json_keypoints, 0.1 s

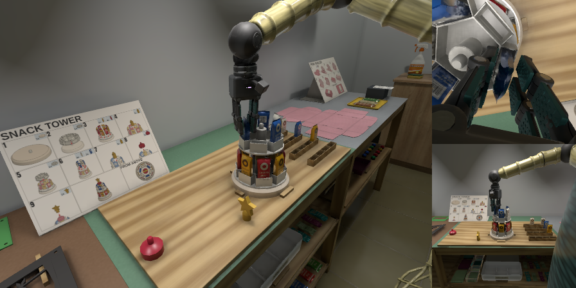R 758 -171 1002, 0 0 -100, 93 38 0, 26. Base. Camera 734 480 1246, 16 -89 -42, -99 -15 -5
{"arm": {"points": [757.8, -170.3, 1121.8, 736.2, -179.3, 1001.8, 779.1, -161.9, 1001.7]}, "base": [0.0, 0.0, 0.000]}

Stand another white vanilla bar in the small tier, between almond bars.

{"arm": {"points": [758.0, -170.7, 1130.4, 736.5, -179.8, 1010.5, 779.4, -162.4, 1010.4]}}
